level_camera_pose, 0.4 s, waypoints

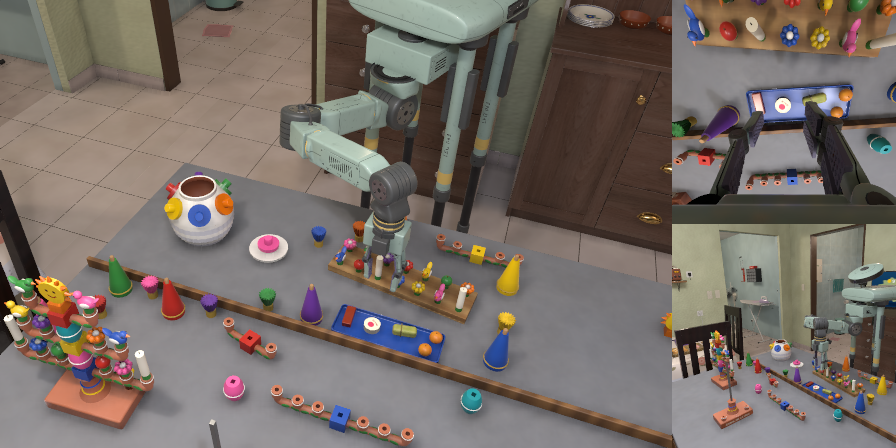R 129 930 892, 0 100 -1, 91 0 -41, 52. Base. Camera 1085, 2 66 75, 100 -3 0
R532733473500600499591500459052 B500500500

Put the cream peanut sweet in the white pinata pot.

R528750467500600500595500467052
